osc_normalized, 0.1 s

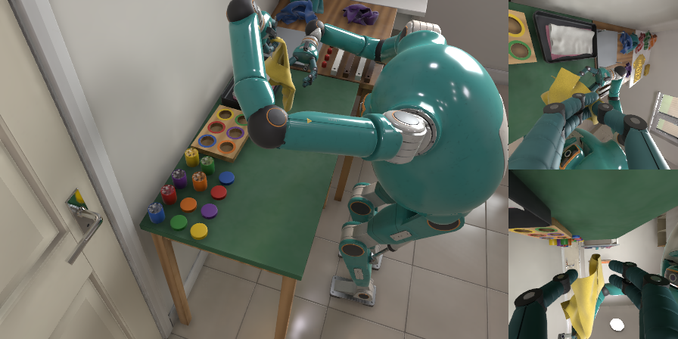R 417 -136 129, 1 97 -24, -100 1 0, 44, tips 0 -31 145, 12 30 147, -12 30 146. L 474 -10 339, -12 -70 -71, -12 -70 71, 0, tips 0 2 143, 12 -1 144, -12 -4 146. Base. Camera 181 1010 1009, 21 -62 -76, -94 -33 1

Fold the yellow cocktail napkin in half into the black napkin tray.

[0.008, 0.007, 0.004, 0.000, 0.000, -0.015, 0.30, 0.000, 0.000, 0.000, 0.000, 0.000, 0.000, 0.000, 0.000, 0.000, 0.016, 0.001, -0.002, 0.000, -0.001, 0.098, 1.00, 0.000, 0.000, 0.000, 0.000, 0.000, 0.000, 0.000, 0.000, 0.000, 0.000, 0.000, 0.000]
